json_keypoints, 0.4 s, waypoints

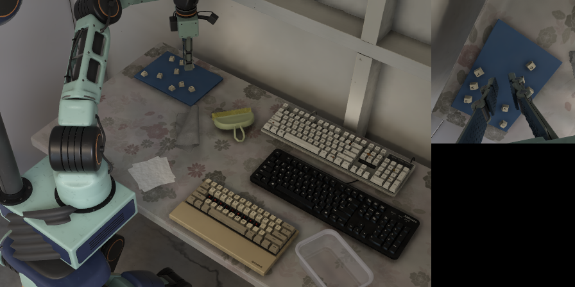R 640 169 73, -1 0 -100, -68 -73 1, 23. Base. Camera -599 -873 1332, 56 42 -71, 60 -80 0
{"arm": {"points": [641.7, 169.5, 192.8, 654.7, 184.8, 72.6, 625.4, 153.4, 73.1]}, "base": [0.0, 0.0, 0.000]}

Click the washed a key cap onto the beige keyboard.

{"arm": {"points": [682.8, 228.8, 163.5, 699.4, 242.1, 43.5, 664.9, 216.4, 43.6]}, "base": [-0.1, -0.2, 0.000]}
